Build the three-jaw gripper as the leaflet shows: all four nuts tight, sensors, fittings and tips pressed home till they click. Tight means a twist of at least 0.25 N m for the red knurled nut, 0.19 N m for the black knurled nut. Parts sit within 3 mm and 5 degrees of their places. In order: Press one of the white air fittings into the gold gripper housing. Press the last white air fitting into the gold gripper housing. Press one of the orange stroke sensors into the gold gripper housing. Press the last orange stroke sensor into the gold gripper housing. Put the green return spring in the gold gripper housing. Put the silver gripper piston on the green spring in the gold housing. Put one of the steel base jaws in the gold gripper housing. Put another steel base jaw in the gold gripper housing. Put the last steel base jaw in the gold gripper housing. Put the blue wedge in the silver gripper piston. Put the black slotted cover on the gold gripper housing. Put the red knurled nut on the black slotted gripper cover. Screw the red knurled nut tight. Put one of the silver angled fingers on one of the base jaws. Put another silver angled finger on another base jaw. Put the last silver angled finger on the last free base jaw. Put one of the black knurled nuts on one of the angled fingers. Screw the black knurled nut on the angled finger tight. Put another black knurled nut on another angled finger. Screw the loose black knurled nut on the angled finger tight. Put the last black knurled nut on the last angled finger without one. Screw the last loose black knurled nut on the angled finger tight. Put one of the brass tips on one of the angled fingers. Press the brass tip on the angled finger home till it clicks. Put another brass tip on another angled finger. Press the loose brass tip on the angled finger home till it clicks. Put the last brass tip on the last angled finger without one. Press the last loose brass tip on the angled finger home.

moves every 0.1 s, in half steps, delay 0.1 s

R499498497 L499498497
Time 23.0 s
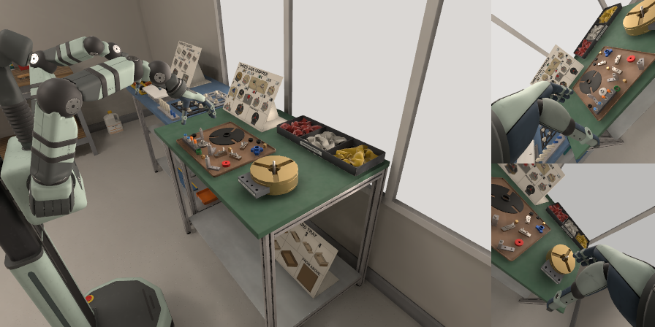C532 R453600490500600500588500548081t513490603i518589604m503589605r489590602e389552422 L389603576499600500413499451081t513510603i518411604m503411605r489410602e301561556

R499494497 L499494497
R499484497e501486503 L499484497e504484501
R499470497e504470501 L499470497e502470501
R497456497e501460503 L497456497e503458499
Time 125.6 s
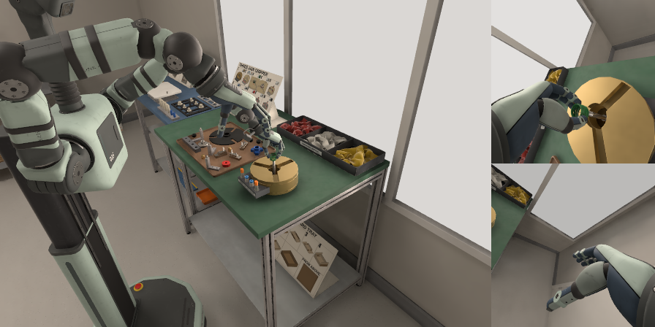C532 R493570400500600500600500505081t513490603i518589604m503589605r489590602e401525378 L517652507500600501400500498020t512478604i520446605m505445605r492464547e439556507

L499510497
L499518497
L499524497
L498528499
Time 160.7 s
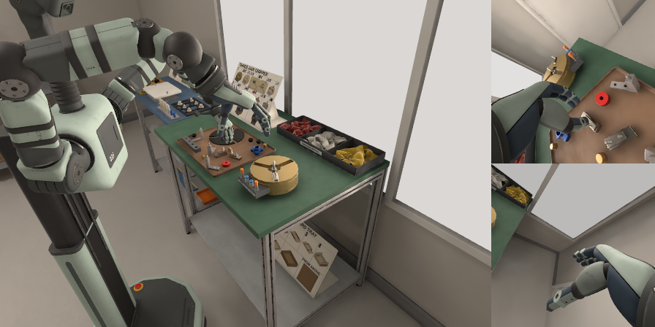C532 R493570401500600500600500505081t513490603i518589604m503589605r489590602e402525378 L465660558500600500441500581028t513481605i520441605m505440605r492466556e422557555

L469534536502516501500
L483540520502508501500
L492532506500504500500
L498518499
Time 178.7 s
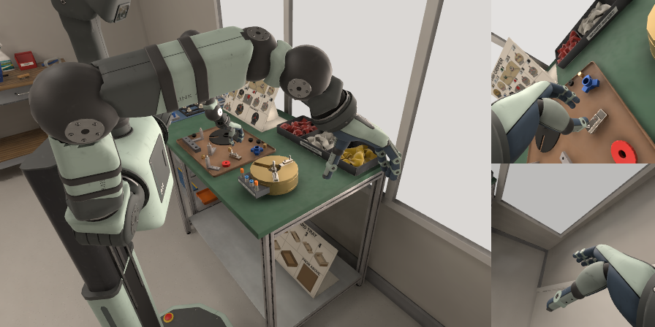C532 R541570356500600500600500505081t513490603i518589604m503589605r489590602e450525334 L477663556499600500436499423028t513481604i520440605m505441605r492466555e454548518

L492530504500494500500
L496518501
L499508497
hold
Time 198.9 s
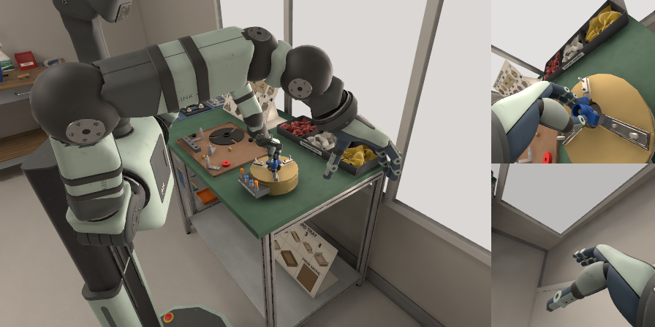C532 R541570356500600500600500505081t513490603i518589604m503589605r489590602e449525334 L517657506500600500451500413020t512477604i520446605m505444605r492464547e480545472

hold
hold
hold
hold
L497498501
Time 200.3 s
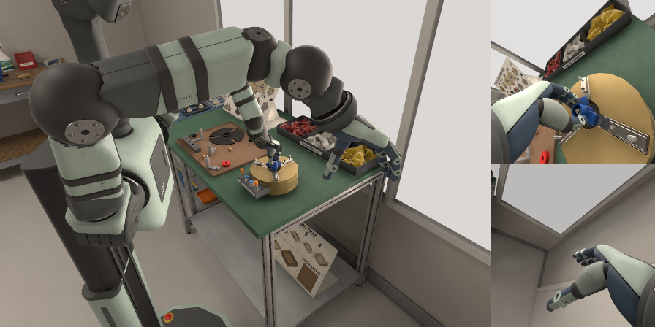C532 R541570356500600500600500505081t513490603i518589604m503589605r489590602e449525334 L517658506502600501453502412020t512477604i520446605m505444605r492464547e482546471

hold
hold
L497500501501500498500
L496502501499502496500
L496506501t502486497i498508498m500508497
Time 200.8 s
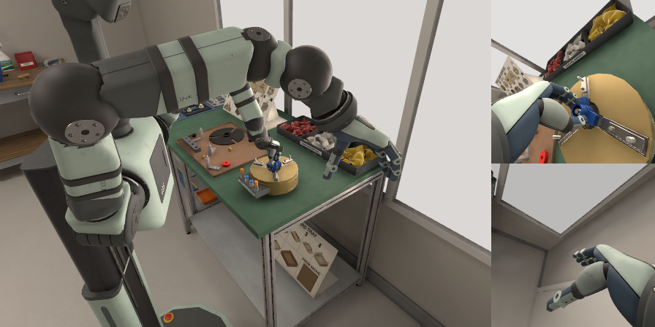C532 R541570356500600500600500505081t513490603i518589604m503589605r489590602e449525334 L517659506503600502454503411020t512477604i520446605m505444605r492464547e482547471

L496508501
L498508499
L496510499
L496496501
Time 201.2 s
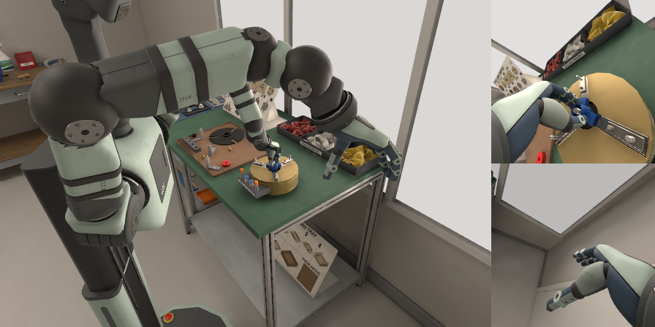C532 R541570356500600500600500505081t513490603i518589604m503589605r489590602e449525334 L517660506504600501453503412020t513477605i520446606m505444605r492464547e483548471

hold
L497498501
hold
hold
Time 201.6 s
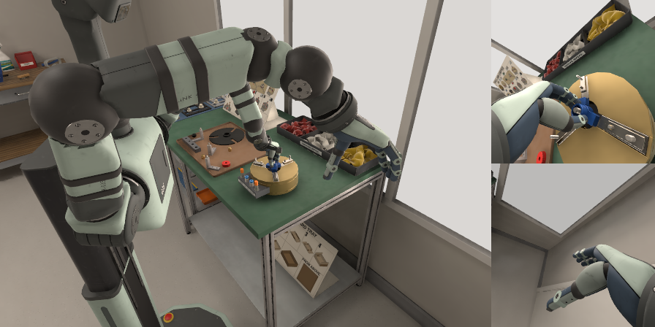C532 R541570356500600500600500505081t513490603i518589604m503589605r489590602e449525334 L517660506504600501453503412020t513477605i519446606m505445605r492464547e483548471

L498498499
L498500499501500498500
L498504499
L498508499
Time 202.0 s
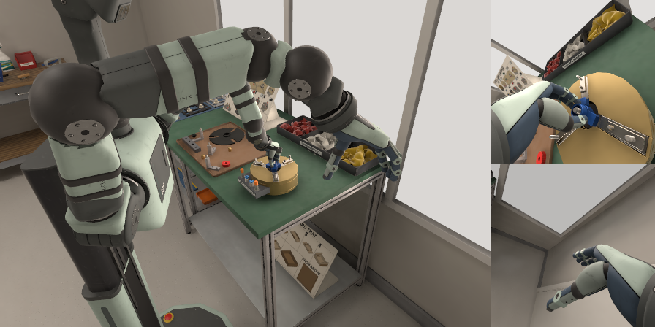C532 R541570356500600500600500505081t513490603i518589604m503589605r489590602e449525334 L517660506505600501453503412020t513477605i519446606m505445605r492464547e483548471

L499512497
L496498499
hold
L499500502
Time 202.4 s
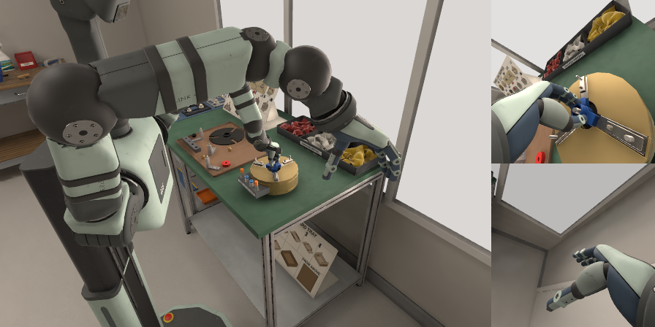C532 R541570356500600500600500505081t513490603i518589604m503589605r489590602e449525334 L517660506505600501453503412019t513477605i519445606m505444605r492464547e483548471

Lt500487496
hold
hold
L498496499
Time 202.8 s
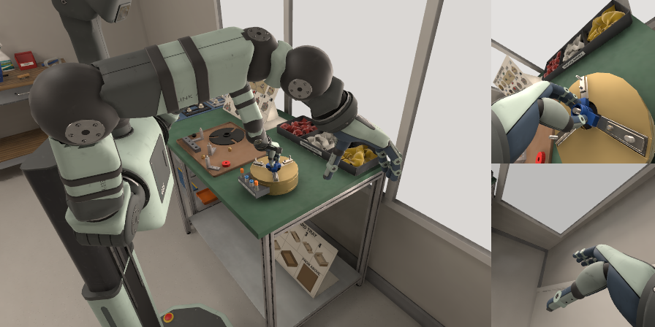C532 R541570356500600500600500505081t513490603i518589604m503589605r489590602e449525334 L517660506505600501453503412020t513477605i519446606m505444605r492464547e483548471

L498492499
L498490499
hold
hold
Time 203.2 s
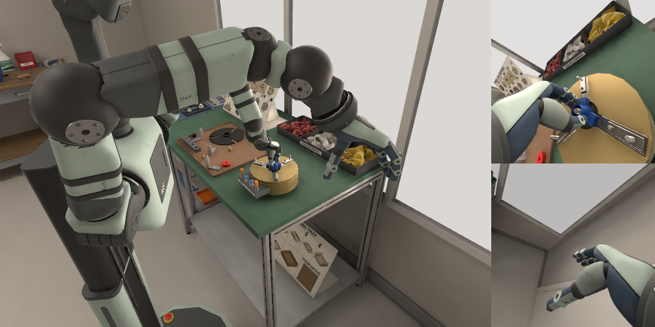C532 R541570356500600500600500505081t513490603i518589604m503589605r489590602e449525334 L517659506505600501453503412020t512477604i519446606m505444605r492464547e482547471

hold
L497498501
L497498501501498498500
L497498501499496496500
L498500499500496494500
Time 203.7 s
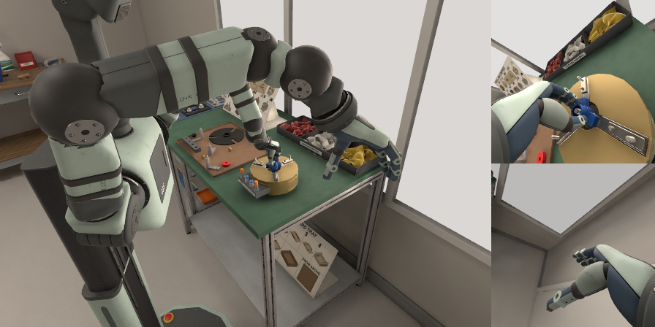C532 R541570356500600500600500505081t513490603i518589604m503589605r489590602e449525334 L517659506505600501454504411020t512477604i519446606m505444605r492464547e482547471

L498506499
L498508499
L499510502
L497498501
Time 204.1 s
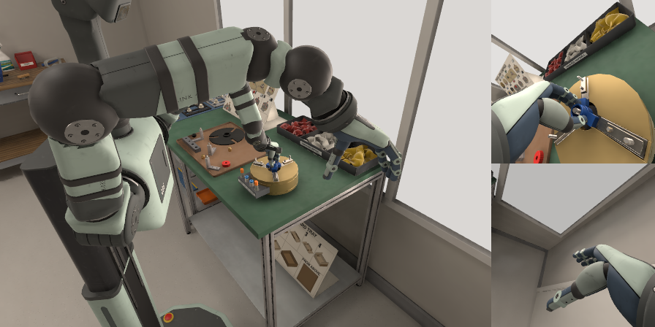C532 R541570356500600500600500505081t513490603i518589604m503589605r489590602e449525334 L517660506508600502456505411019t512478604i519446605m505445605r492464547e483549470

hold
hold
hold
hold
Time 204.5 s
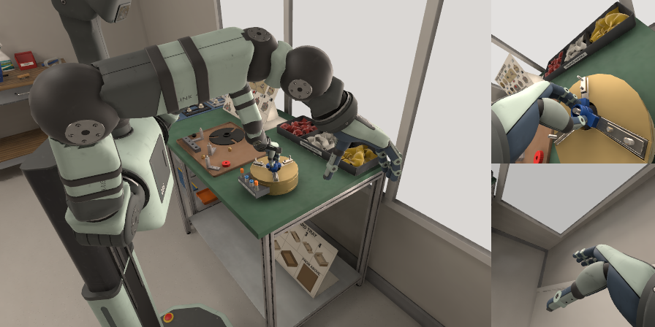C532 R541570356500600500600500505081t513490603i518589604m503589605r489590602e449525334 L517660506508600501456505411019t512478604i519447605m505445605r492464547e483548471

hold
L498500499
L500504500
L498508499
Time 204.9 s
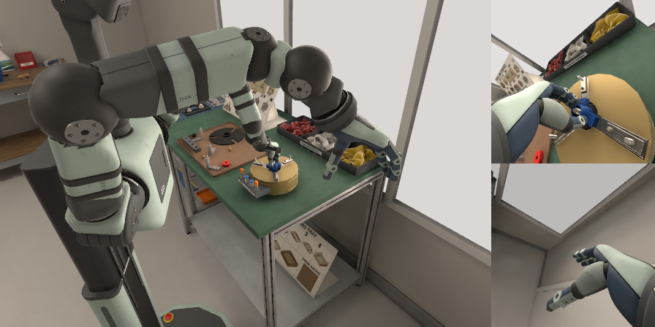C532 R541570356500600500600500505081t513490603i518589604m503589605r489590602e449525334 L517660506508600502456505411019t512478604i519447605m505445605r492464547e483549471

L497498501
hold
hold
hold
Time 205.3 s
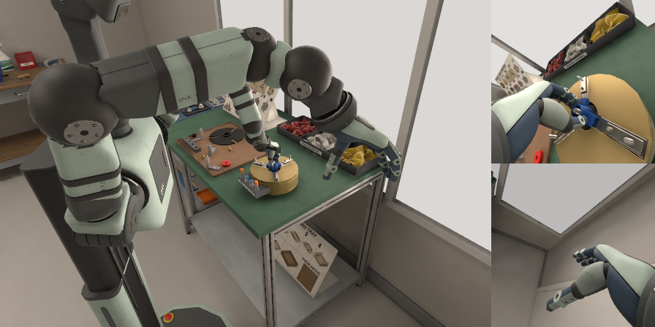C532 R541570356500600500600500505081t513490603i518589604m503589605r489590602e449525334 L517660506508600501456505411019t512478604i519447605m505445605r492464547e483549471

hold
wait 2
L498504499
L498508499
L497498501
